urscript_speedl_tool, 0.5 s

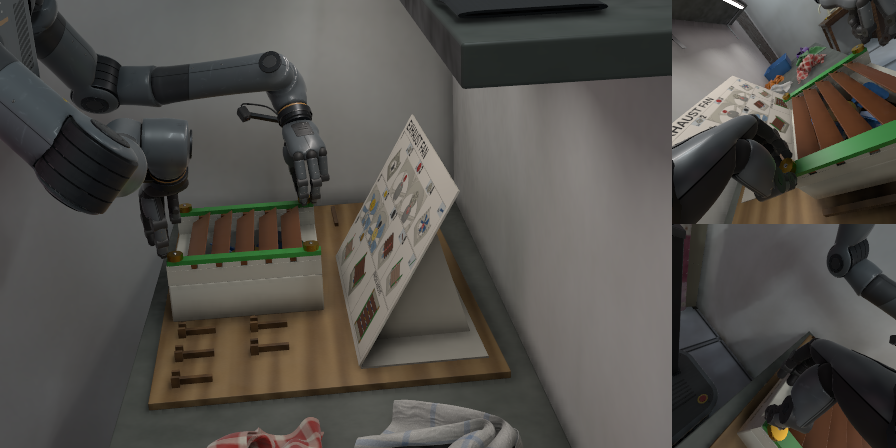R -321 601 1527, 1 100 1, -33 0 94, 41, tips 20 17 124, 26 74 125, 6 73 125, -13 40 66. L -91 609 1744, 6 99 -14, -34 15 93, 17, tips 17 -30 123, 25 -64 124, 6 -62 125, -13 -40 66. Base. Camera 741, -2 36 93, 100 5 0

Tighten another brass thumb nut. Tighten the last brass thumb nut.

speedl(in_tool([-0.058, -0.011, 0.000, 0.00, 0.00, 0.00]), a=5) # right
rq_move(158) # right
set_thumb([-0.002, 0.005, 0.000]) # right
set_index([0.000, 0.000, 0.000]) # right
set_middle([0.000, 0.000, 0.000]) # right
set_ring([0.000, 0.000, 0.000]) # right
speedl(in_tool([-0.001, -0.001, 0.001, 0.00, 0.07, 0.50]), a=5) # left
rq_move(254) # left
set_thumb([0.002, -0.012, -0.005]) # left
set_index([0.000, 0.007, -0.003]) # left
set_middle([0.000, 0.007, -0.005]) # left
set_ring([0.000, 0.000, -0.007]) # left
set_base([0.000, 0.000, 0.000])
